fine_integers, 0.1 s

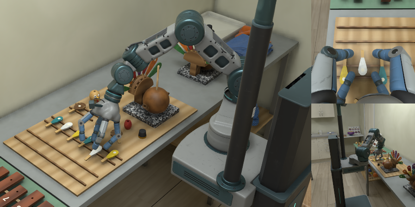R 439 258 66, 0 52 -86, 71 -60 -36, 70, tips 0 -44 157, 44 0 157, 0 44 157, -44 0 157. Base. Camera -515 1151 1114, 51 -66 -56, -76 -64 6
43898,25811,6581,-24217,-10195,-2808,6970,0,-4428,15729,4409,0,15716,0,4442,15713,-4409,0,15721,0,0,0

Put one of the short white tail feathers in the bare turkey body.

43799,25780,5774,-24167,-10298,-2778,6471,0,-3928,15729,4009,0,15716,0,4042,15713,-4009,0,15721,1,2,0
